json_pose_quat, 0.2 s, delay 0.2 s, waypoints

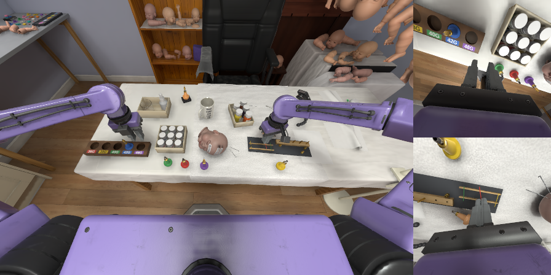R 456 -280 89, -5 -1 -100, -26 97 0, 0. L 428 289 163, 0 0 -100, 15 -99 0, 23. Base. Head 0 58. Camera 118 0 651, 53 0 -85, 0 -100 0
{"right": {"position": [0.456, -0.280, 0.089], "rotation": [0.026, 0.130, -0.991, 0.002], "gripper": 0.000}, "left": {"position": [0.428, 0.289, 0.163], "rotation": [0.002, -0.997, -0.075, 0.000], "gripper": 0.023}, "base": [0.000, 0.000, 0.000], "head": [-0.001, 1.013]}

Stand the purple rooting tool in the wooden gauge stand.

{"right": {"position": [0.407, -0.227, 0.119], "rotation": [-0.043, 0.533, -0.844, -0.034]}, "left": {"position": [0.394, 0.156, 0.156], "rotation": [0.000, -0.914, -0.405, -0.002]}, "base": [0.000, 0.000, 0.001], "head": [-0.002, 1.011]}
